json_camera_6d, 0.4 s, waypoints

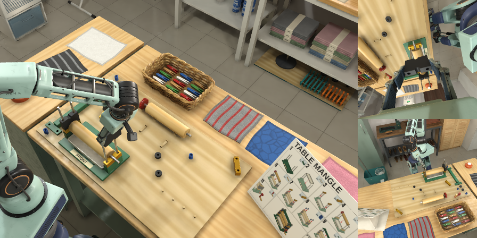R -227 46 1191, -31 38 87, -65 59 -48, 75. Base. Camera 1253, 3 -61 -79
{"arm": {"position": [-0.227, 0.046, 1.191], "rotation": [0.697, 0.715, -0.061, -0.648, 0.590, -0.482], "gripper": 0.075}, "base": [0.000, 0.000, 0.000]}

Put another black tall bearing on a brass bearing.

{"arm": {"position": [-0.233, 0.042, 1.198], "rotation": [0.697, 0.715, -0.060, -0.647, 0.591, -0.482], "gripper": 0.066}, "base": [0.000, 0.000, 0.000]}
